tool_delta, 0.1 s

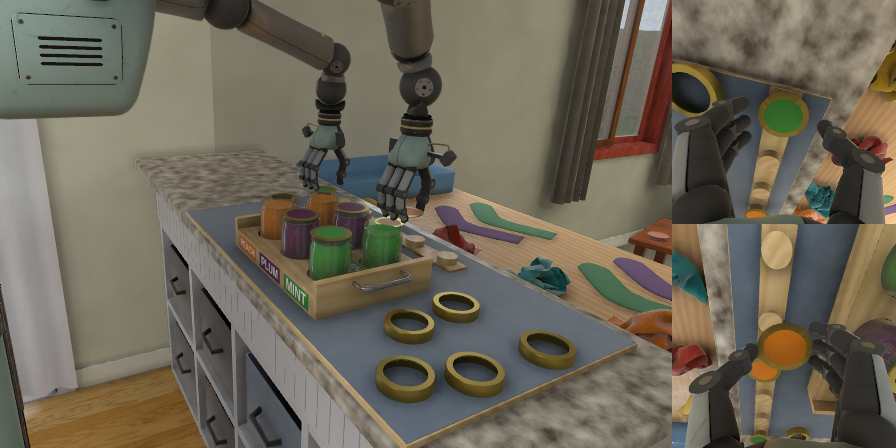R 154 302 957, -1 100 -2, -73 -2 -68, 62, tips 0 -39 145, 23 36 146, 0 40 147, -23 37 147. L -12 342 1294, -2 100 -2, 77 3 63, 78, tips 0 49 145, 23 -47 147, 0 -47 147, -23 -47 147. Camera 399, 1 34 94, 100 -4 0

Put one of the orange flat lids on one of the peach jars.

R486524459500500493485t500502500i500500500m500497500r500500500 L500500500500500500501t500500500i500499500m500500500r500500500
